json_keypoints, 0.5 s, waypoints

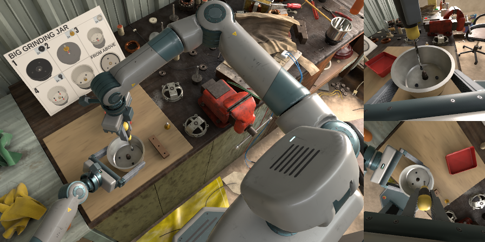R 555 48 205, -1 -1 -100, 58 -82 0, 29. L 542 74 69, 16 -85 -50, -98 -18 0, 122. Base. Camera 109 201 1080, 35 -33 -88, -68 -73 0
{"right": {"points": [556.5, 48.6, 325.3, 540.9, 68.0, 205.4, 569.1, 28.0, 205.3]}, "left": {"points": [523.5, 176.8, 128.4, 472.4, 61.7, 68.7, 611.8, 86.8, 69.1]}, "base": [0.0, 0.0, 0.000]}

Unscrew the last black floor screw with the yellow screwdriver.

{"right": {"points": [556.7, 47.9, 333.0, 560.0, 57.5, 213.0, 550.4, 40.0, 213.0]}, "left": {"points": [523.7, 176.9, 128.5, 477.5, 62.8, 68.7, 607.1, 86.0, 69.1]}, "base": [0.1, -0.1, 0.000]}
